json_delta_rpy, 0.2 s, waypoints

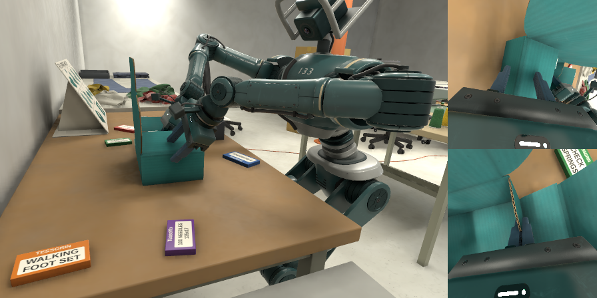R 542 -95 26, 57 2 -82, 3 -100 0, 2. L 518 143 94, 46 -52 -72, 2 -81 59, 49. Base. Camera 619 817 319, -31 -90 -31, -95 31 4

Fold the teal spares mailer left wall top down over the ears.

{"right": {"position": {"x": 0.4, "y": -0.7, "z": -10.7}, "rotation": {"roll": -0.4, "pitch": -1.0, "yaw": -0.2}, "grip": 0.00}, "left": {"position": {"x": 0.3, "y": -13.8, "z": -11.8}, "rotation": {"roll": 4.3, "pitch": -2.5, "yaw": 1.4}}, "base": {"forward": 0.5, "left": 0.6, "turn_left": 0.0}}
